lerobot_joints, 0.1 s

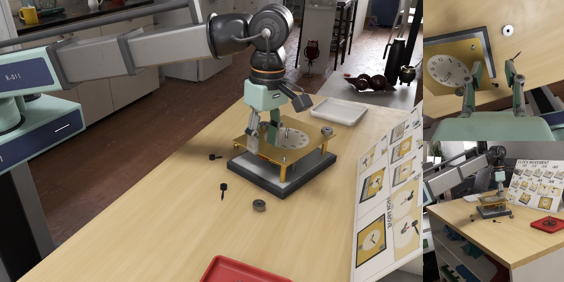R joints -12 103 148 148 0 -103 37, 772 149 127, 0 0 -100, -42 -91 0, 42. Torso joints 558. Base. Camera 996 -444 489, -44 75 -50, 87 50 -1
{"j1.pos": -11.6, "j2.pos": 102.8, "j3.pos": 148.4, "j4.pos": 148.4, "j5.pos": 0.0, "j6.pos": -102.9, "j7.pos": 36.8, "grip.pos": 44, "t1.pos": 557.6, "forward.pos": 0.0, "left.pos": 0.0, "turn_left.pos": 0.0}

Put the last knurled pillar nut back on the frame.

{"j1.pos": -8.1, "j2.pos": 101.4, "j3.pos": 151.1, "j4.pos": 151.1, "j5.pos": 0.0, "j6.pos": -101.6, "j7.pos": 3.7, "grip.pos": 44, "t1.pos": 557.5, "forward.pos": 0.0, "left.pos": -0.2, "turn_left.pos": 0.0}
